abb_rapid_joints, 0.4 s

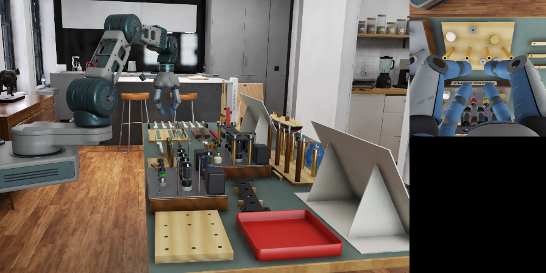R joints 25 -59 31 75 1 75 12, 584 180 248, 0 0 -100, 93 37 0, 34, tips 0 -27 157, 27 0 158, 0 27 158, -27 0 158. Torso joints 592. Base. Camera -113 -1197 470, 53 82 -21, 84 -54 2
MoveAbsJ [25.1,-59.1,30.6,74.8,0.6,74.7,11.5], vmax, fine, tool0;
g_MoveTo 34.3;
Set_thumb [0.0,-26.6,157.4];
Set_index [26.7,0.0,157.9];
Set_middle [0.0,26.7,157.5];
Set_ring [-26.7,0.0,157.9];
Set_torso [592.1];
Set_base [0.0,0.0,0.0];

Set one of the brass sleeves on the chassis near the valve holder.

MoveAbsJ [27.8,-60.9,30.1,78.6,0.1,71.2,11.0], vmax, fine, tool0;
g_MoveTo 23.2;
Set_thumb [0.0,-20.1,154.9];
Set_index [15.7,0.0,153.4];
Set_middle [0.0,16.7,153.0];
Set_ring [-15.7,0.0,153.4];
